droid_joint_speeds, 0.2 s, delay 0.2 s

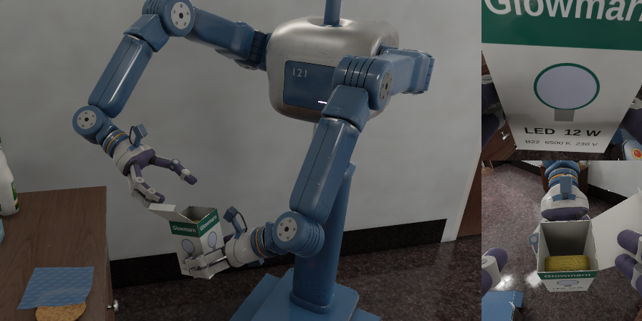R joints 117 14 73 61 -76 -46, 623 -114 259, 0 92 -40, 100 0 -2, 94, tips 0 -56 146, 12 55 147, -12 55 147. L joints 101 -7 63 75 -62 -47, 627 -33 130, -1 -85 -53, -100 1 1, 66, tips 0 43 145, 12 -40 147, -12 -40 146. Torso joints 802. Camera 1254 378 677, -81 -43 -40, -49 87 4

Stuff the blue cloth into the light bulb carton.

[-0.12, 0.34, 0.14, 0.29, 0.40, -0.24, 0.10, 0.000, 0.000, 0.000, 0.000, 0.000, 0.000, 0.000, 0.000, 0.000, -0.01, 0.00, -0.02, -0.01, -0.01, 0.01, 0.59, 0.000, 0.000, 0.000, 0.000, 0.000, 0.000, 0.000, 0.000, 0.000, 0.000]
